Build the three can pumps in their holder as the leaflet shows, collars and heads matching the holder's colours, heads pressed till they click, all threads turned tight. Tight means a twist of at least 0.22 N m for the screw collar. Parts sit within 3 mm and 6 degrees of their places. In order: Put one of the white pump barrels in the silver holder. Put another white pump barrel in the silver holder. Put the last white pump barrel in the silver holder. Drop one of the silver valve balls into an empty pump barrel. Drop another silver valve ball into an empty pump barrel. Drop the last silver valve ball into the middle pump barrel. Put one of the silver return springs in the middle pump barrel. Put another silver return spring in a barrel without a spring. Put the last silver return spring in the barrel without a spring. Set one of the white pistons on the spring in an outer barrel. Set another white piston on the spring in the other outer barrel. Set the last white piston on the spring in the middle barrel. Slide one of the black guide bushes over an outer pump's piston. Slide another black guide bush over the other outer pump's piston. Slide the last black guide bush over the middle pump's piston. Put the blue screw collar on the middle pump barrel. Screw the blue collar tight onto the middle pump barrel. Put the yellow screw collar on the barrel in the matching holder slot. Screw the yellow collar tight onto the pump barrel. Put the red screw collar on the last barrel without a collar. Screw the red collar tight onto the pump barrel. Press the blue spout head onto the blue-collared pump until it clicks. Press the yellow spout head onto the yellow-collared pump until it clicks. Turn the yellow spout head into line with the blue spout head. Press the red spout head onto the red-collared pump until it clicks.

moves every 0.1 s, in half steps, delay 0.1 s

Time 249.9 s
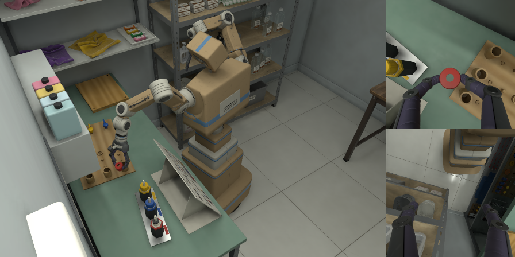C543 R498792725500600500431500427126t500426646i500574647e549722746 L402814520485594468410501543034t500525645i500474646e460721554

L564474408493466497500
L564474408493466497500
L564476408491466498500
L563476409490468497500
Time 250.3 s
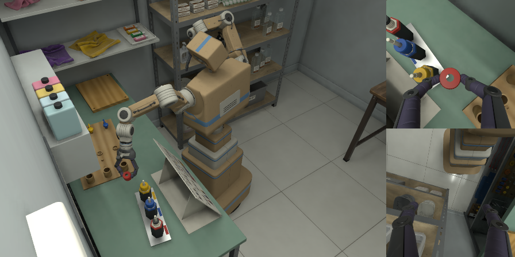C543 R498792725500600500431500427126t500426646i500574647e548722746 L415809501496593462402504520034t500525645i500474646e465725549

L564476408488468498500
L564474408488468498500
L564474408487468500500
L563474407486468499500
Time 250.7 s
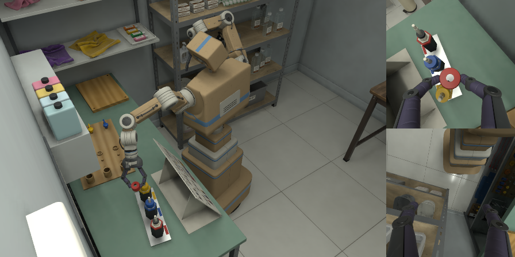C543 R498792725500600500431500427126t500426646i500574647e548722746 L428805482507590457400506497034t500525645i500474646e465727547

L563476407484468500500
L563474407484468500500
L562476411483470502500
L559480414483472502500
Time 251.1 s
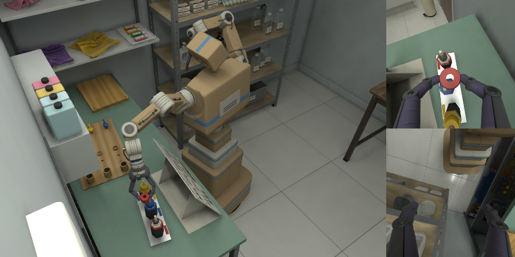C543 R498792725500600500431500427126t500426646i500574647e548722746 L442801462517586452404504473034t500525645i500474646e460732544

L552494426484476500500
L541510440487482500500
L522520466490490500500
L509520486
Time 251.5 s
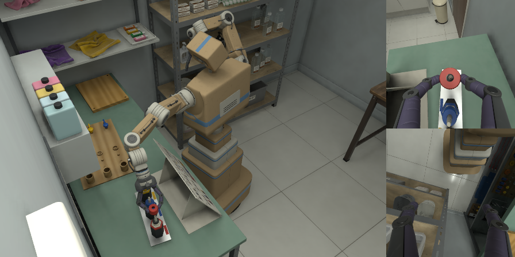C543 R498792725500600500431500427126t500426646i500574647e549722746 L451801448524582448409501458034t500525645i500474646e455743538

L503512497
hold
hold
L502498501
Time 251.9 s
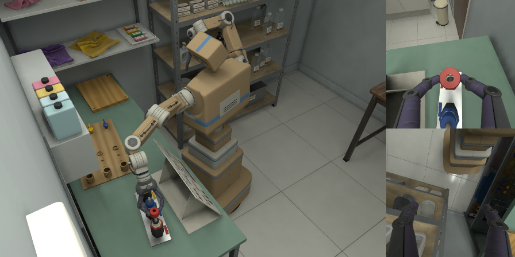C543 R498792725500600500431500427126t500426646i500574647e549722746 L452804447525581446409500458034t500525645i500474646e455745537

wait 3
L504504501
L504512501
L504518501
L502526501
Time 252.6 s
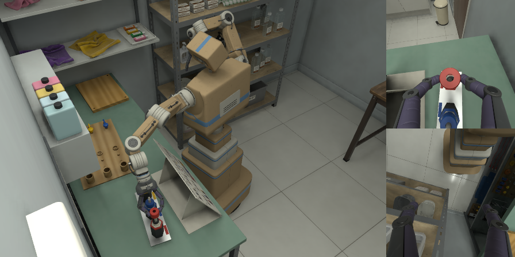C543 R498792725500600500431500427126t500426646i500574647e548722746 L452805447525581446409500458034t500525645i500474646e456745537

L502538501
L502546501
L504544501
L504536501
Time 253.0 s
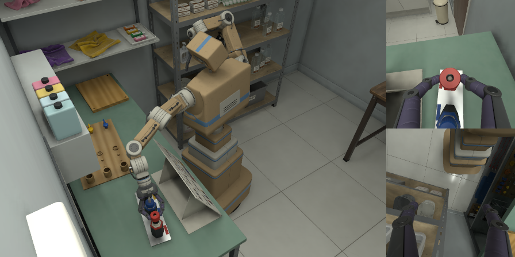C543 R498792725500600500431500427126t500426646i500574647e548722746 L452813447525581446409500458034t500525645i500474646e457747535

L502524501
L502516501
hold
hold
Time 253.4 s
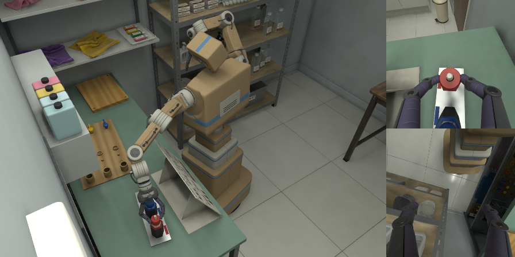C543 R498792725500600500431500427126t500426646i500574647e549722746 L452819448525581446409500458034t500525645i500474646e457750534

hold
Lt500478492i500533486
Lt500489497i500517495
Lt500501500i500500501
Lt500502500i500498500
Lt500504500i500496500
Lt500506500i500495499
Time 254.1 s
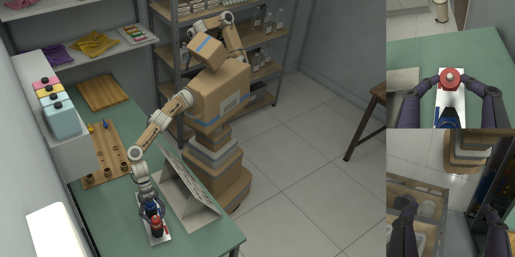C543 R498792725500600500431500427126t500426646i500574647e548722746 L452819448525581446409500458038t500527645i500472647e457750534

Li500495500
Li500497500
Lt500502501
hold
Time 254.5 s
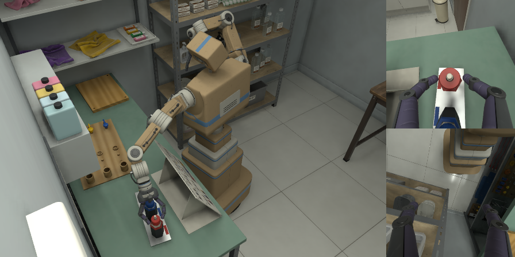C543 R498792725500600500431500427126t500426646i500574647e548722746 L452819447525581446409500458050t500534646i500467646e457750534

hold
L504498501503500503500
L504498501506500505500
L506496499515500507500
L507496498521500509500
L508498496520498511500
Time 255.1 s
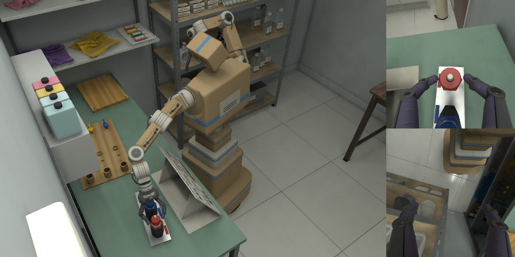C543 R498792725500600500431500427126t500426646i500574647e549722746 L452820448523584451409500458050t500534646i500467646e457752534

L504496498517500508500t500495500i500505501
L502492501511500506500
L502492501507500503500t500494500i500505500
Lt500494500i500506500
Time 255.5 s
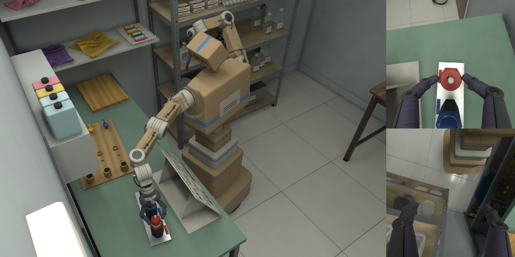C543 R498792725500600500431500427126t500426646i500574647e549722746 L452819447518590461409500458046t500531646i500469647e453760532

Lt500494500i500506500
Lt500498499i500502499
Lt500490496i500515495
L504500501500506500500t500481493i500528489
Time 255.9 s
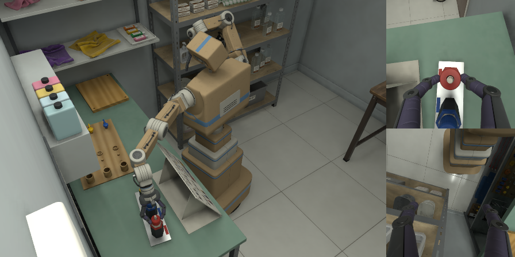C543 R498792725500600500431500427126t500426646i500574647e549722746 L452819447517591463410500457037t500527647i500473647e453761532

L506500502502526501500t500476490i500535484
L507498503502548501500
L507498503500562500500t500476491
L509498502500564500500i500534486
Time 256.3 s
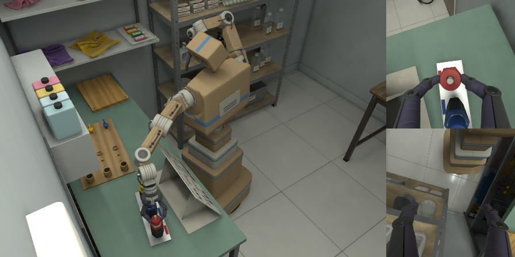C543 R498792725500600500431500427126t500426646i500574647e549722746 L452819447508591460402500479034t500525645i500475646e459755532

L509498502500566500500
L509498502500566500500
L507498501502566501500
L508498499502564501500
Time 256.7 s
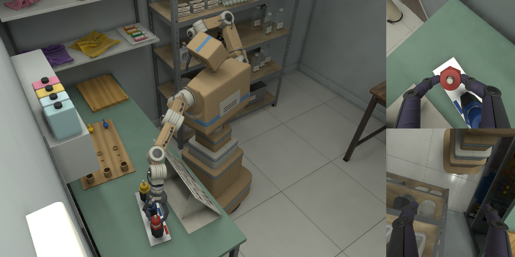C543 R498792725500600500431500427126t500426646i500574647e548722746 L453819447490591461403500526034t500525645i500474646e472748533

L508498499499564502500
L508498499499564502500
L507500498500566500500
L508500496500560500500t500482494i500527490
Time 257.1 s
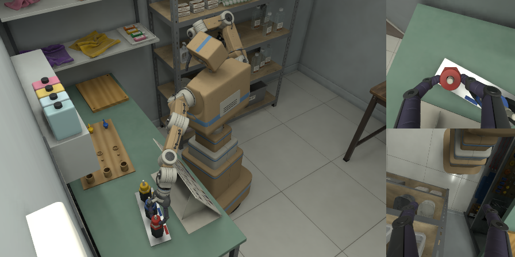C543 R498792725500600500431500427126t500426646i500574647e548722746 L453819447474591468422500562034t500525645i500474646e478752531

L506498499500540500500t500494499i500509498
L504498501500516500500t500501500i500499500
Lt500503500i500497500
Lt500504500i500495500
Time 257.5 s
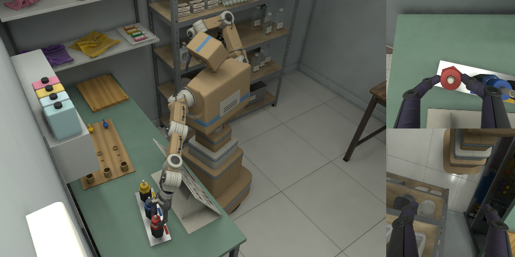C543 R498792725500600500431500427126t500426646i500574647e548722746 L453819447466591477442500582038t500528646i500473646e477762528

Lt500506500i500493500
Lt500505500i500495500
L502498501t500503500
hold
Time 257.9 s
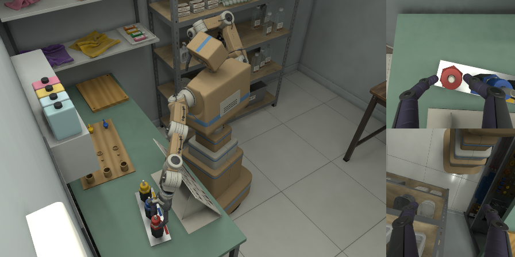C543 R498792725500600500431500427126t500426646i500574647e548722746 L453820447467591477442500582050t500534646i500467646e477762528

hold
hold
L500498503500474500500
L497496503498448499500
L497494507498438499500
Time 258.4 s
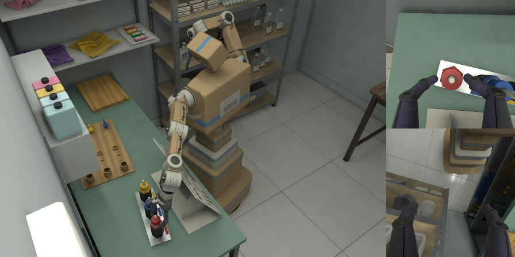C543 R498792725500600500431500427126t500426646i500574647e548722746 L453820447468591475437499578051t500534646i500467646e477760529

L498494506500436500500
L499496504500436500500e482482506
L497498503500436500500
L497498503500436500500
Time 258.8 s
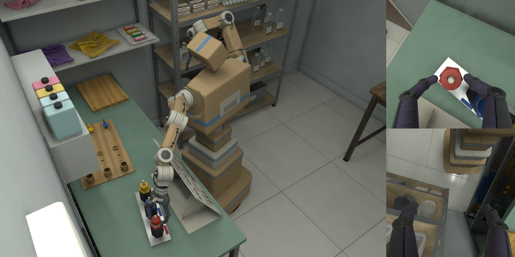C543 R498792725500600500431500427126t500426646i500574647e548722746 L453819447483591463409500542051t500534646i500467646e476749532

L499496502500436500500
L497496500500436500500
L497498500501436498500t500495500i500504500
L499500502501434498500
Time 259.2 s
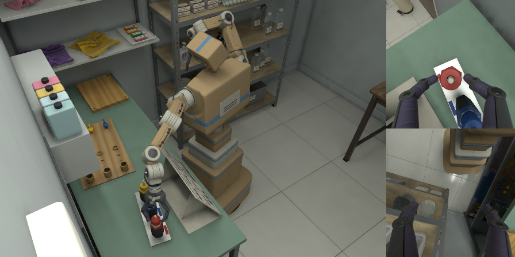C543 R498792725500600500431500427126t500426646i500574647e548722746 L453819447498591459400499503051t500534646i500467646e467751532

L497498500500440500500t500495500i500504500
L497496500498464499500t500495500i500504500
L499494502498486499500t500495500i500504500
Lt500495500i500499500
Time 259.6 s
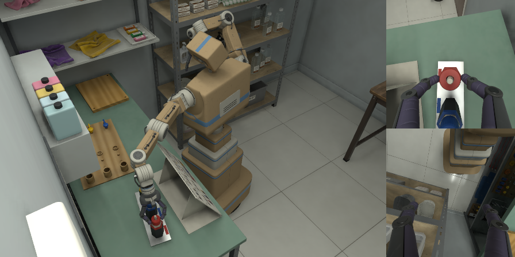C543 R498792725500600500431500427126t500426646i500574647e548722746 L452820447517591463409500459041t500528646i500471646e453762532

Lt500492498i500512497
Lt500484494i500526491
Lt500478491i500537485
Lt500478491i500535486
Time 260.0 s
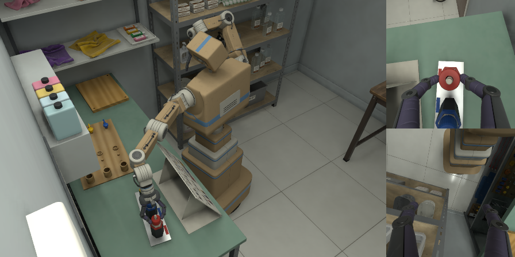C543 R498792725500600500431500427126t500426646i500574647e549722746 L452819447517591463409500458037t500525646i500471646e452762532

Lt500477491i500535486
L509498502500518500500e518478499
L512498502501544498500e548452498
L510496503501560498500e570442500
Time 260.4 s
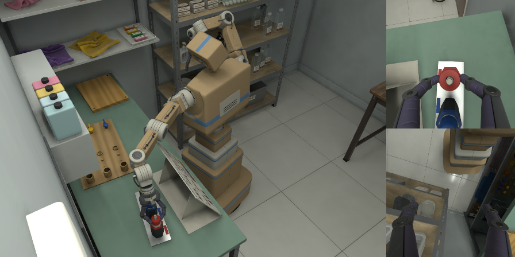C543 R498792725500600500431500427126t500426646i500574647e548722746 L452820447516591462408500462035t500525646i500473646e454761532

L509496505500566500500
L507496503502566501500
L509496502502564501500
L508496499500566500500
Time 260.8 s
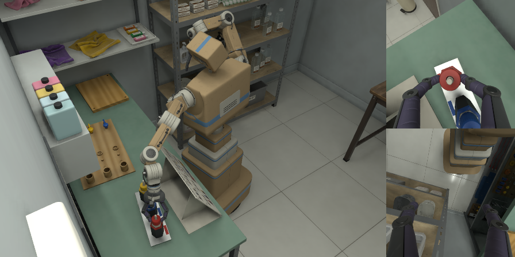C543 R498792725500600500431500427126t500426646i500574647e549722746 L453820447498591459400500505035t500525646i500474646e468750532

L508498499500566500500
L510498500500566500500
L511496499500566500500
L510496498500564500500
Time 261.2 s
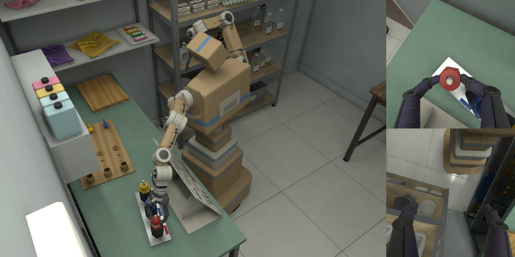C543 R498792725500600500431500427126t500426646i500574647e548722746 L453820447483592464410500544035t500525646i500474646e476750532

L508498496500564500500t500478492i500531488
L507498498500548500500t500490497i500515496
L506496499500524500500t500501500i500499500
Lt500502500i500497500
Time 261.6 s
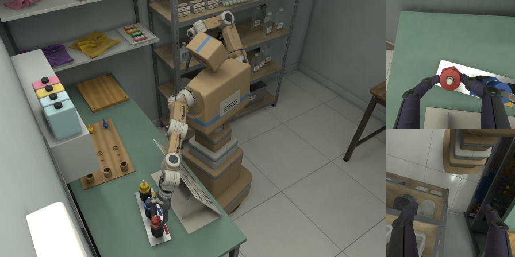C543 R498792725500600500431500427126t500426646i500574647e549723746 L453820447468592476440500580035t500526646i500474646e476761528

Lt500503500i500495500
Lt500506500i500494500
L503498503t500506500i500496500
Lt500504500
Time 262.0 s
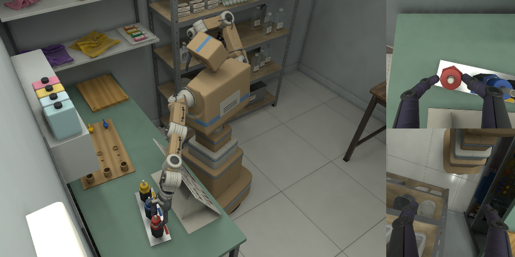C543 R498792725500600500431500427126t500426646i500574647e549722746 L453820447467592477443500582043t500530646i500470646e475764528

Lt500501500
hold
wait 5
L499498504499474502500
L496498505499448502500
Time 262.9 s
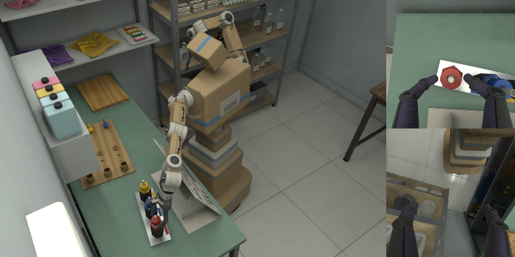C543 R498792725500600500431500427126t500426646i500574647e548722746 L453820447467592477443500582050t500534646i500467646e476763528

L497494507498438499500
L498494506498434499500
L497496503500436500500
L497498503500436500500
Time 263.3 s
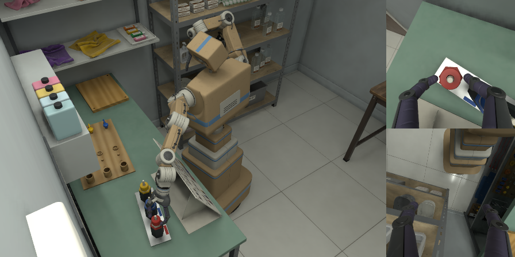C543 R498792725500600500431500427126t500426646i500574647e548722746 L453820447479591465414500552051t500534646i500467646e477750532

L497498503500436500500
L496496502500436500500
L497496500500436500500
L500498500501436498500t500495500i500504500
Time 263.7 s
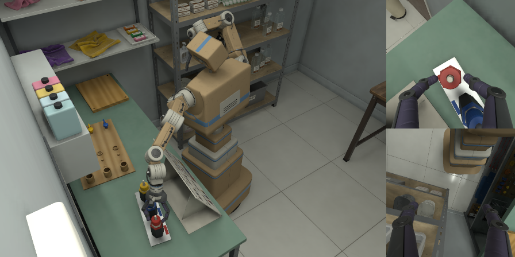C543 R498792725500600500431500427126t500426646i500574647e548722746 L452820448496591459400499508051t500534646i500467646e470749532

L500500500501436498500
L497498500500440500500t500495500i500504500
L496496502498462499500t500495500i500504500
Lt500495500i500504500
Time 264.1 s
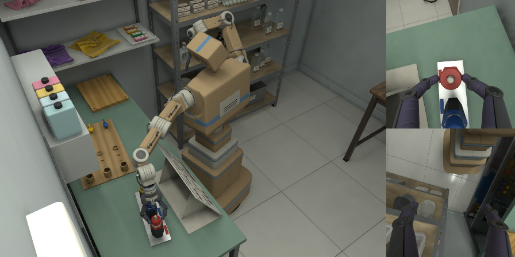C543 R498792725500600500431500427126t500426646i500574647e548722746 L453820447513592462405500468043t500530646i500470646e455759532

Lt500495500i500504500
Lt500496499i500506499
Lt500487495i500520494
Lt500479491i500532487
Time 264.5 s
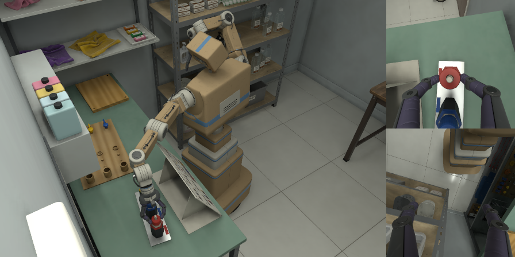C543 R498792725500600500431500427126t500426646i500574647e549722746 L452820448518591463409500458037t500526646i500472647e452762532

L504498501500514500500t500477490i500534485
L508498499502538501500t500477491i500535485
L510498500502558501500
L510496500499564502500
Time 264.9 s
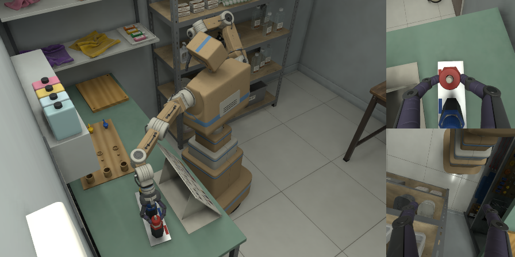C543 R498792725500600500431500427126t500426646i500574647e549722746 L452820447513591462405500468034t500524645i500474646e456759532

L507496501499566502500
L508496499500566500500
L508496499500556500500
L507498501500538500500
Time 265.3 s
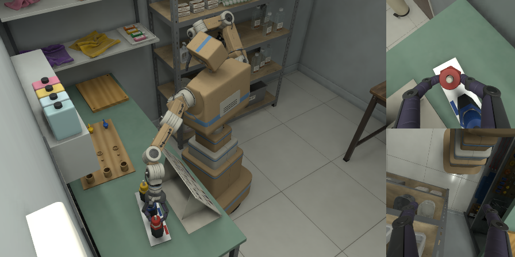C543 R498792725500600500431500427126t500426646i500574647e548722746 L452820447494591460401500515034t500524645i500474646e471750532

L506498499500526500500
L506496499500522500500
L506496499500522503500
L506496499499522502500
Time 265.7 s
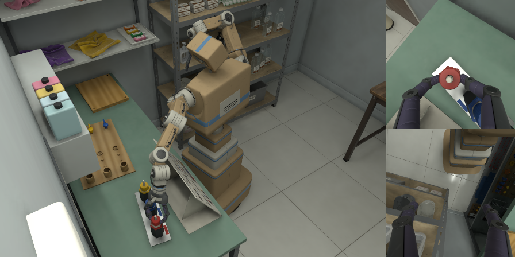C543 R498792725500600500431500427126t500426646i500574647e548722746 L453820447486591462407501537034t500524645i500474646e475750532

L507498498500530500500
L507498498500546500500
L508498496500560500500
L508498493499564502500
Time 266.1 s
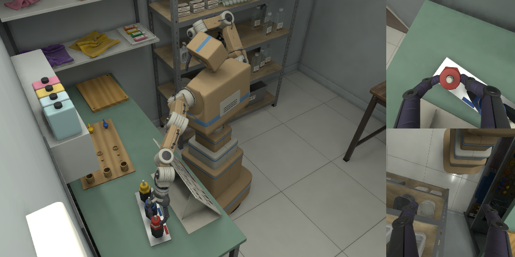C543 R498792725500600500431500427126t500426646i500574647e548722746 L453820447477591467418500557034t500524645i500474646e477752531

L505498497500550500500t500488496i500518494
L504498498498526499500t500499500i500499500
Lt500501500i500497500
Lt500503500i500495500
